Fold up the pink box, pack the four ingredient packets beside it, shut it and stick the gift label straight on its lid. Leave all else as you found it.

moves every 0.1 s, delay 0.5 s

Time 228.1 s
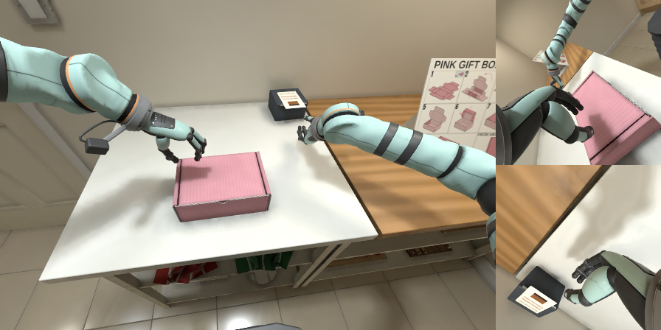C548 R545595387483508598495600491018t513525604i518555605m503556605e602564295 L464579328501600507402503479033t513482604i518437605m504437605e403501269 E492538

hold
hold
hold
L499500499
R499498498 L499500499
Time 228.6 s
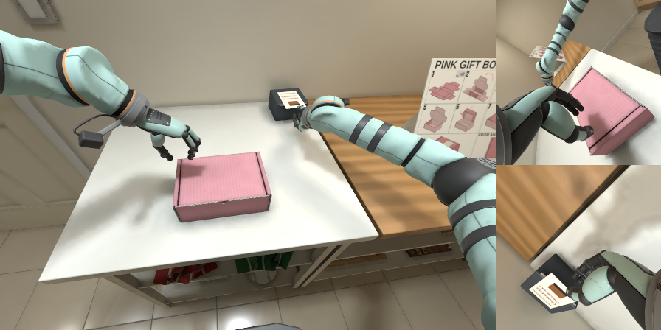C548 R544597401482503598500600497019t513524604i518555605m503556605e593566300 L463579328499600507402500479032t513482604i518438605m504438605e404500269 E492538

hold
hold
hold
R498498510t500501500m500499500
R496498520t500503500i500498500m500497500
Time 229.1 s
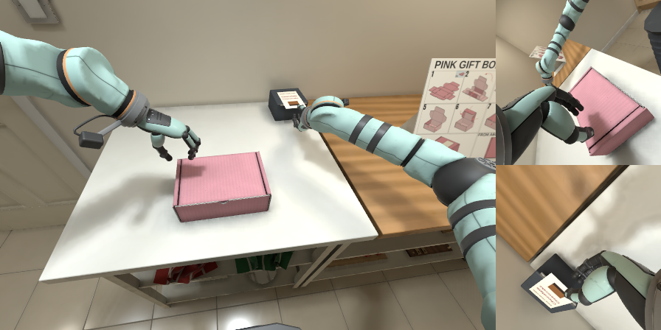C548 R544597401482503598500600497020t513523605i518555605m503556605e593566300 L463579328499600507402500479033t513483604i518438605m504438605e404501269 E492538

R495498519t500505499m500499500
R496498513t500509498i500495499m500498499
R498498506t500502500i500499500m500499500
Rt500504499i500498499m500498499
Rt500497501i500501501m500499501
Rt500500501i500499500m500498500
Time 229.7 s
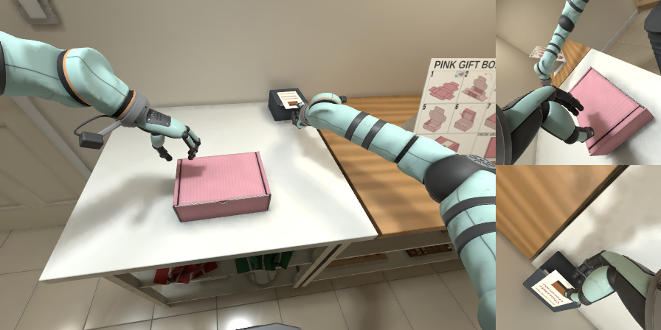C548 R543597406482503598500600497018t513524605i518555605m503555605e587566303 L462579328499600507402500479033t513483604i518438605m504438605e404501269 E492538

Rt500502501i500497501m500496501
Rt500504500i500495500m500495500
Rt500506500i500495500m500495500
Rt500505500i500494500m500494500
Rt500505500i500495500m500494500
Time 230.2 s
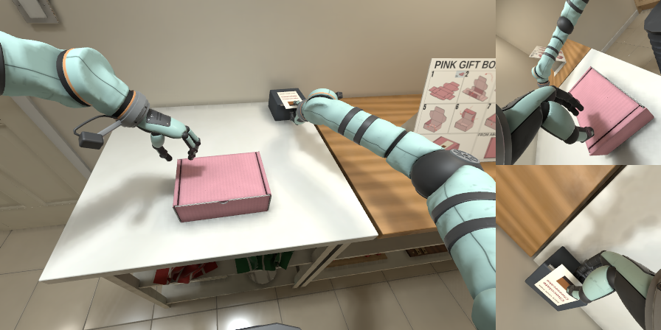C548 R542597409482503598500600497012t513528604i518553605m503553605e585565304 L463579328499600507402500479033t513483604i518438605m504438605e404501269 E492538

Rt500504500i500495500m500495500
Rt500505498i500497499m500499499
Rt501510496i500496497m500498498
hold
Rt501511496i499493497m500495498
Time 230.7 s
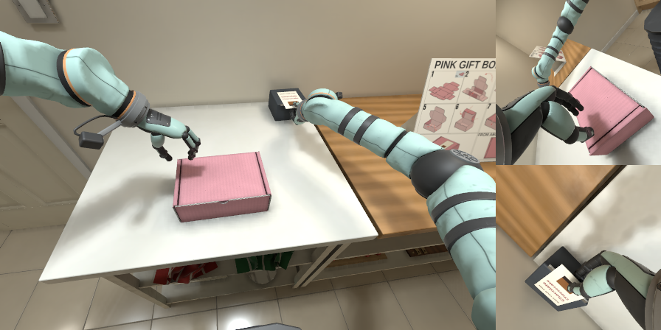C548 R542597409482503598500600497000t513534605i518546606m503545606e585565304 L463579328499600507402500479033t513483604i518438605m504438605e404501269 E492538

R500495497t500509497
R501492496
R500490496
R500490494
R501488492
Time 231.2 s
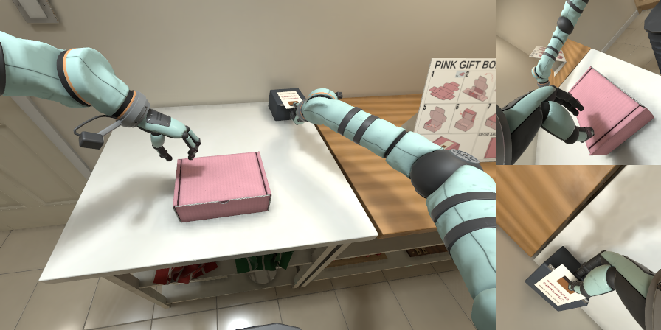C548 R542597409482503598500600497000t513536604i518545605m503545605e585565304 L463579328499600507402500479033t513483604i518438605m504438605e404501269 E492538

R502486488
R503483482498500500500
R503481475495500499500
R497481470494500499500
R490484467493500499500
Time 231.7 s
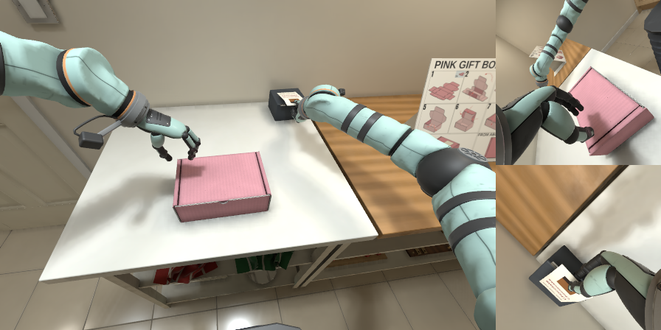C548 R543592407482503598500600497000t512535605i517544606m503543605e588564304 L463579328499600507402500479033t513483604i518438605m504438605e404501269 E492538

R480487464493500498500
R471488461494501498500
R468488460495501499500
R468488460496500500500
R468490459
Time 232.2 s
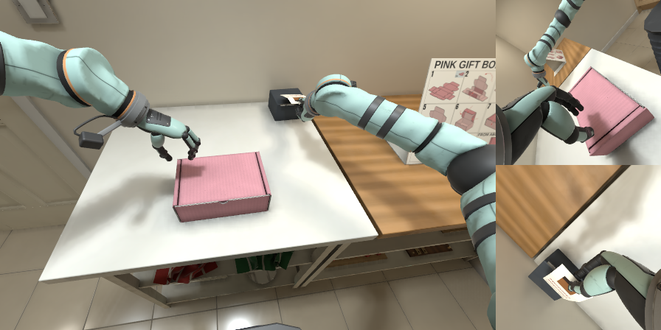C548 R542584394483511598501599489000t512535605i517544606m503543605e596557300 L462579328499600507402500479033t513483604i518438605m504438605e404501269 E492538

R468492459498500500500
R467494459
R466496459
R467498459
R467499458
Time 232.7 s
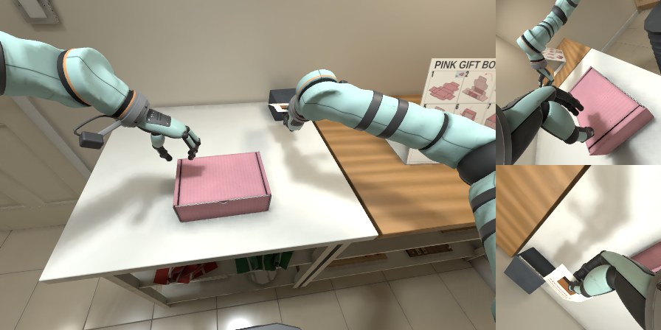C548 R526579372484519597503598481000t512535605i517544606m503543605e594552302 L463579328499600507402500479033t513483604i518438605m504438605e404501269 E492538

R467500458
R467502459
R467503459
R467503459
R468503459
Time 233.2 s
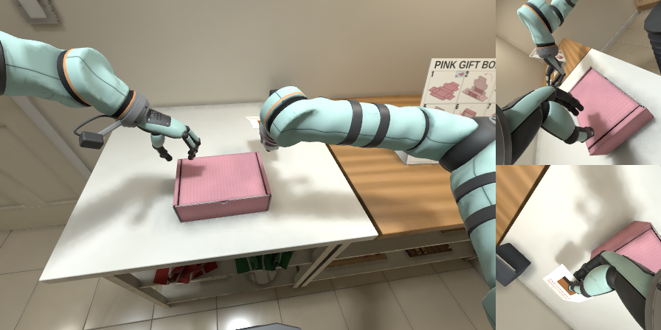C548 R508578350484520597503598480000t512535605i517544606m503543605e583549307 L463579328499600507402500479033t513483604i518438605m504438605e404501269 E492538

R471504461
R483502476
R495499492
R501499498t501511497m501497499
hold
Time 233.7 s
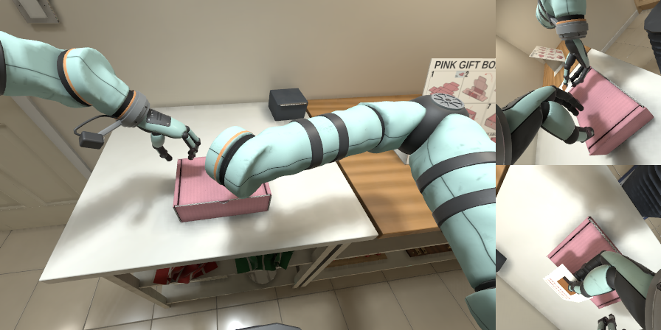C548 R490580328484520597503598480000t512535605i517544606m503543605e562543312 L463579328499600507402500479033t513483604i518438605m504438605e404501269 E492538

R501500499500500499500 L504499500
R499507499500502496500e493507500 L523501503
R498515499501503494500 L543506507
R500516499 L548515508
R502512499 L543523507
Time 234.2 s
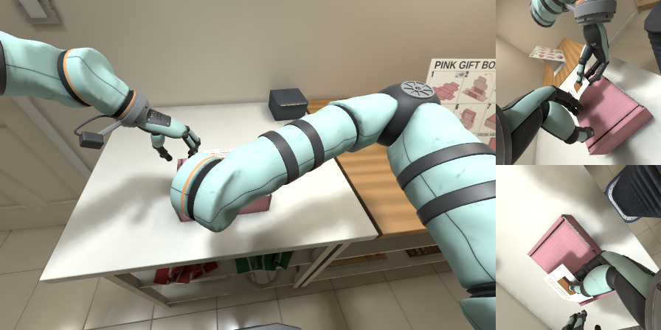C548 R486581322484520597503598480000t513535605i517544606m503544606e554541312 L463579328499600507402500479033t513483604i518438605m504438605e404501269 E492538

R501505499500500500500 L526525503
L509524499
L500519498
Rt500508497i500493497m500497498 L499515498
Rt499502499i500494498m500498499 L499512499
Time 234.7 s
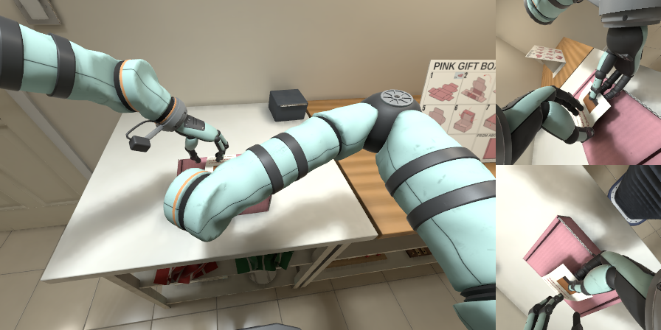C547 R485588322488520597508598481000t513535605i517544606m504544606e550545312 L481586332499600506402500479033t513483604i518438605m504438605e418504279 E492538

Rt498498500i500494498m500498499
Rt497497500i499494498 Lt502499500i500498501
R500497500t498497500i499495498m500498498 L499508499t502498500
Rt498498500i499496498m500499498 Lt503497500i500497501
Rt498495499i500499498m501502498 Li500499501
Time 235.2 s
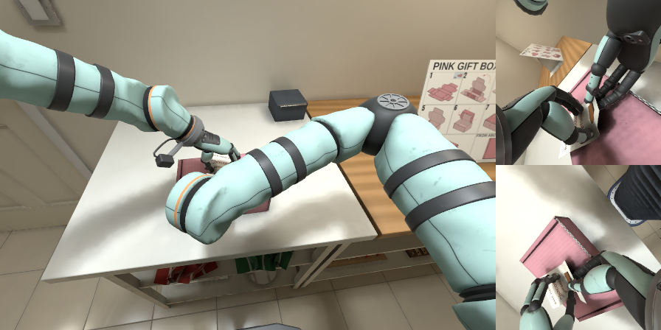C547 R485589322488521597508598480001t515537605i518552608m503548607e550546313 L484594333500600507402501479033t511485604i518439605m504438605e420509284 E492538

Rt498492499i500501497m501506498 Lt502491500i500504500m500502500
Rt499493499m500506498 Lt502490499i500506499
Rt500497500 Lt502489499m500503500
R501500497i500498499 Lt502488498i500504499m500503499
R502501494i500497499 Lt502491499
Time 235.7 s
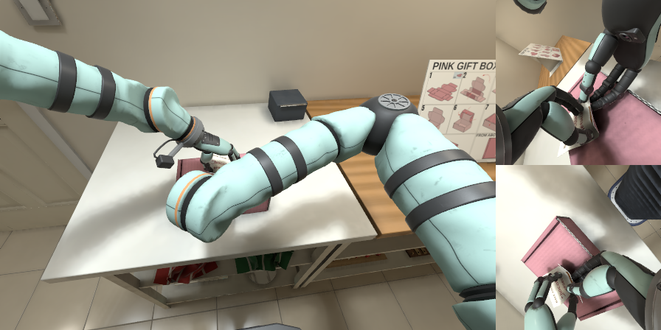C547 R485589323488520597508598481008t513531605i518554607m503549606e550545313 L483594333499600507402501479035t511485604i518438605m504438605e420509284 E492538

R503502489i500496499 Lt502493499i500501500m500501500
R504503483 Lt502496500i500499500m500499501
R505504478i500496500 Lt501498500m500498501
R505505474m500503500 Lt500499500i499498500
R505506472t500503500i500503501m500503501 L499504501i499498500
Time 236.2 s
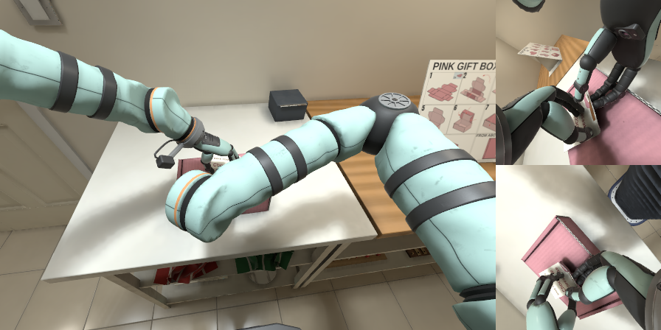C547 R485588322488520597508598481016t512526605i517555605m504553604e550545313 L483594333499600507402500479028t511482604i518442605m504441604e420509284 E492538

R505512470t500504499i500501500m500502500 L497499507t498502501i499497501m499498501
R505518473500500500500t501507498i500500499m500501500e483505498 L496493513
R504524483500501502500t501509497i500498499m500501500e491519500 L497493518t499503501i500497501m500498501
R502530495499501503500m500504502e501530502 L497498521m500498500
R501530506499500503500t500503500i501513506m499510506 L498504515t500502500m500499500
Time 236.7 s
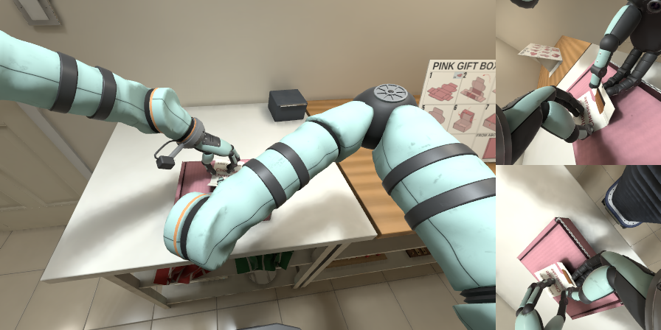C547 R487590313487520597508598481011t512526605i517552605m504548604e546541312 L484594332499600507402501479026t514480604i518442604m504441604e420509284 E492538

R500523512499500502500t500503500i501511505m499510505 L500508505
R500517510i501517508 L501506491
R500512508t501514497i501519510m499516510 L502505480
R499499502499500500500 L498500510
hold
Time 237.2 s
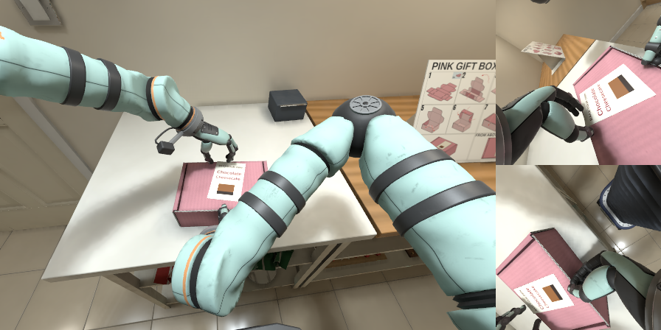C547 R487599307486519597503598481000t513528604i517534596m504535596e542548313 L482593341499600506402500479032t513483605i518438605m503438605e421513287 E492538

Rt502514496i501515508m499512508
R500504500m499510508
hold
R501507501499500499500 L501502493
R502511503498501498500t502513496 L502504482
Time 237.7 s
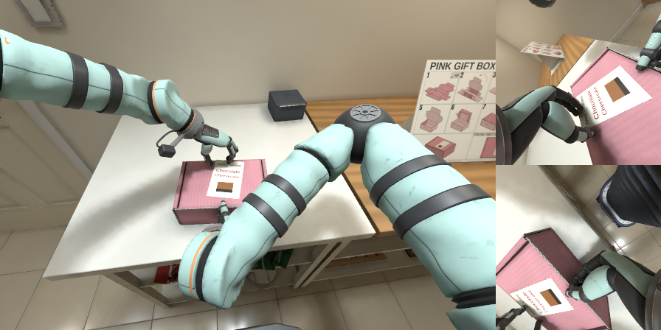C547 R487599308486519597502598481000t512527605i517532596m504534597e544549313 L482594341499600506402501479033t513484605i518439605m503438605e421513287 E492538

R502512504 L503505474500500501500
L504505473i501499501
R502510503498500499500t502516496 L504505474
L504505474i502498501
L505506473
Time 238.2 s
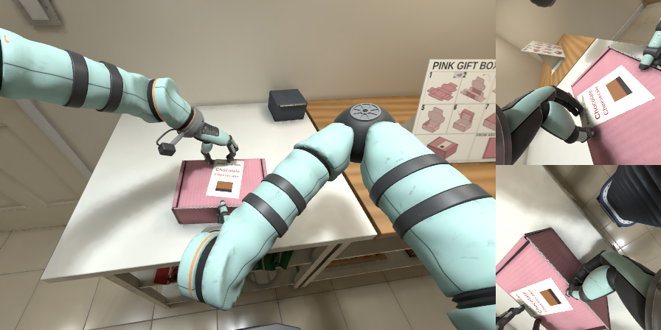C547 R487600308486519597503598481000t512525605i517530595m504532596e544549313 L483594338499600507402501479033t513484605i517438605m503438605e420512286 E492538

R502509503498501499500 L505506472499500501500t502497499
L503505478t502498500
L501505489t502498500
Lt501500500
hold
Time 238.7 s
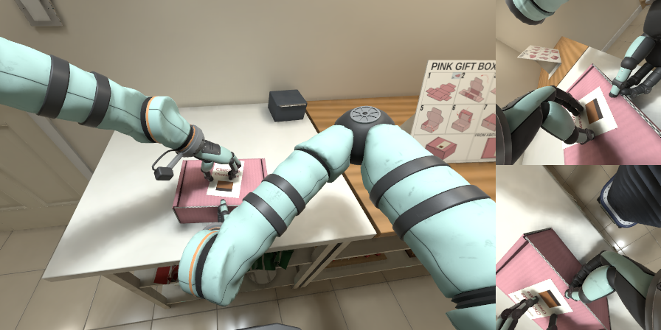C547 R487601309486519597503598481000t512523606i516529594m505530595e544550313 L485595324499600508402501479034t511485605i518438606m503438605e420505282 E492538

Li501499500
R502506501t502516496
R502501499t501512498m499513509
R502496496t501505498i501522510m499519509 L496499501500501499500t500502500i501498500m500499500
R502492494499501500500t501502499i501522510m499517508 L488488503501503495500i501498500
R501489493499505502500t501499499i501524509m499522508 L481484505502504491500t499504501i500497500m500497500
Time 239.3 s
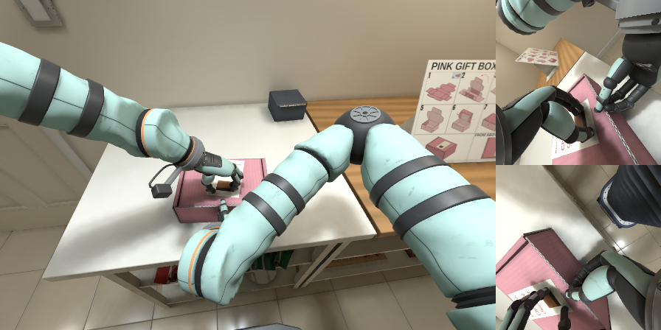C547 R487601309486520597503598481000t512523606i516529594m505530595e544550313 L486595319500600508402501478033t513483604i518438606m503438605e420503281 E492538

R501485493498510505500i502524508m499520507e495486498 L475490506503505488500t499503500i499499500
R500484494498513508500i502523505m499520505 L471497508504506486500t499503500i499498500m500497500
R500486497498515509500i502517502m499514503 L470499509504506485500
R500487499497516509500t500499500i502511501m499509502 L469501511503505485500t500503500i500498500m500497500
R500486499497516509500i500499500m499504501 L468504513503505486500t500502500i500498500
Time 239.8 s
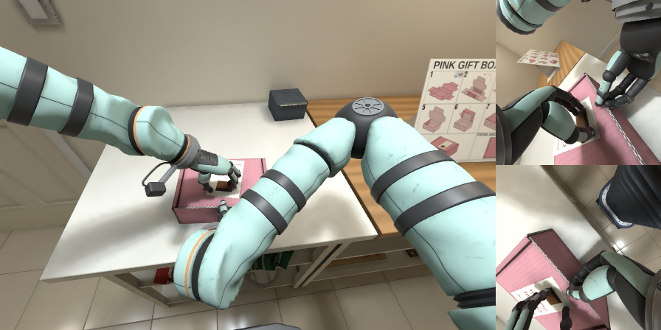C547 R487597306488521597503598479000t512527605i517539600m504540600e542543311 L483591319505599509402507481035t513484604i519436605m503437605e409505276 E492538

R500487500498517509500i499492499m500497499 L471509514503504489500
R500487500498517509500i499490498m500492498 L477517514501502494500
R501488501498516510500i499493499m501491498 L486517510500501498500
R501490503498516510500e505494500 L495509505
R501493504498516509500t500504499i500497499m500499499e503498500 L500503500
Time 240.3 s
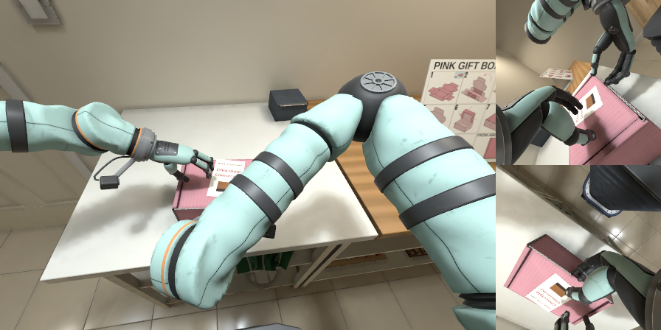C547 R488590305510525596482596477026t513525604i519565607m503563607e540534310 L468590325532594513406533493043t513488604i518433605m503433605e386528270 E492538

R501495505499516509500t500499500i500499500m500499500e503498500 L501502499
R500495506499516509500i500501500 L501504499
R500496506499515509500 L501505499
R501496507499515510500t500498500m500501500 L501506499
R501496508499516510500m500501500
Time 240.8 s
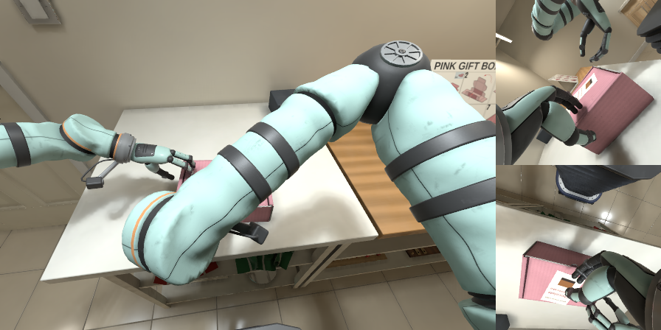C547 R489584306534533588459590483018t513525604i517555606m504555605e540527308 L459597330540591513409541496044t513489604i518432605m503432605e384537270 E492538

R501496507498516509500t500499500 Li500502500m501503500
R501495507498516509500 Li500503500
R501495508499516510500
R502496507499515510500e508502502 Li500504500m501504500
R501496508499515509500t500499500i500501500m500501500
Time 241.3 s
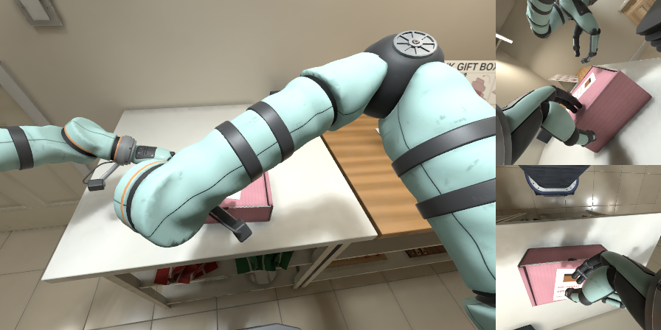C547 R489583310553542574440580497019t513524604i517555605m503555605e542524308 L458598331541590514409541496047t513489604i518430605m503430605e384538271 E492538

R500497510499516509500 Lm501505500
R500498511500516509500 Li500504501
R500498510500516509500 Li500505501
R500498510500516509500t500499500i500501500
R500498511499516510500 Lm501505500
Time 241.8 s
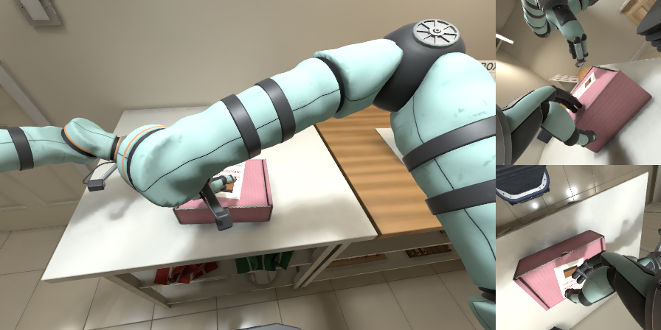C547 R489581313564555554429569515020t513523604i517555605m503556605e545523308 L458598331541590514409542496046t513489604i518430605m503430605e384538271 E492538

R500498511499515510500 Li500505500
R500498510500516509500 Lm500505500
R501498510500516509500t500499500m500501500 Lm500505500
R501498510499516510500 Li500505499m500505500
R500499511499516510500
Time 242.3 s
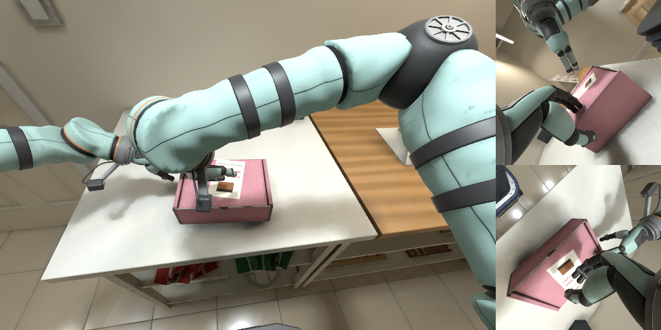C547 R489581318567566533426556537022t512522604i518557605m503557605e548522308 L458598331541590514409542496046t513489604i518431606m504431605e384538271 E492538

R499500512500515509500m500501500e505505502
R499500513500515509500t500499500i500501500m500501500e505508503 Li500505500m500505500
R498501512499516509500
R497502513499516509500m500501500
R497501513500516509500i500501500
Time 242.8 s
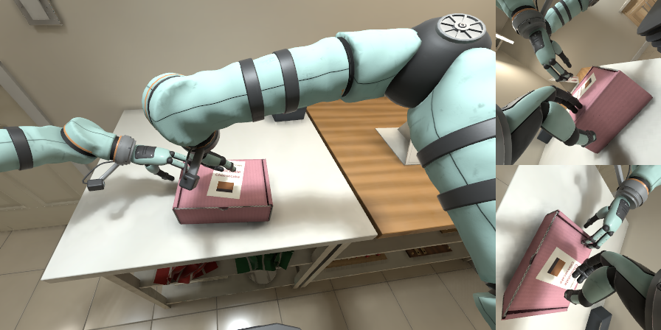C547 R488581323561578512432544559023t512521604i518557605m503557605e550522308 L458598331541590514409542496045t513489604i518432605m504432605e383538271 E492538

R498501513500516510500t500499500i500501500m500501500 Li500506500
R498502513500516510500
R498503513500516509500i500501500m500501500
R498504512500516509500
R498506512499516509500t501499500
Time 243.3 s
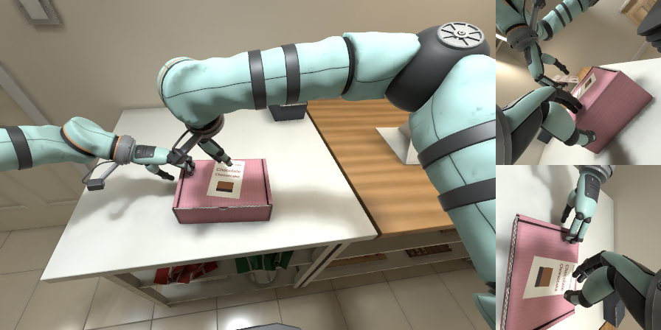C547 R486582330548588494446534577025t512521604i518558605m503558605e552524309 L458597330541590514409542496045t513489604i518432605m503432605e383538270 E492538

R498508512499516510500
R498509511500515510500
R498510511500516509500
R498514508500513508500t500499500i500501500 Li501506499
R499521504500509506500
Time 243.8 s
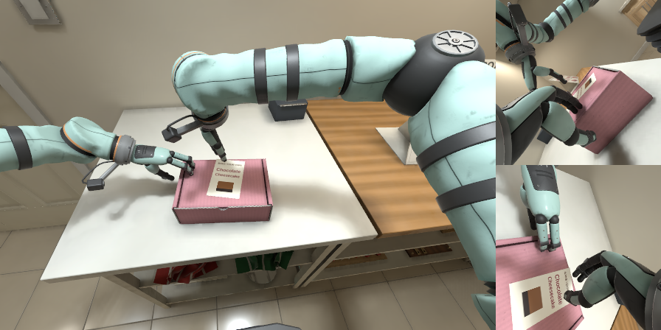C547 R484584336527594482467527591027t512520604i518559605m503560605e553526310 L458597330541590514409542496045t513489604i517432605m503432605e383538270 E492538

R500519501500505503500
R500508500 Lm500505501
hold
Li500505500
Lm500504501
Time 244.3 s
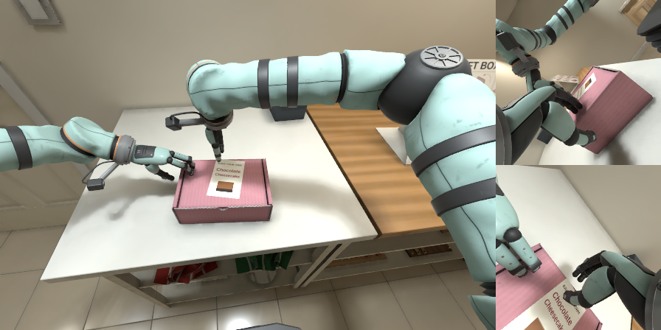C547 R481591342506597476489524596028t513519604i518560606m503560605e554532311 L458597330541590514409542496045t513489604i518432605m503432605e383538270 E492538

hold
hold
R502500500
hold
R502499500
Li500504500m501504500
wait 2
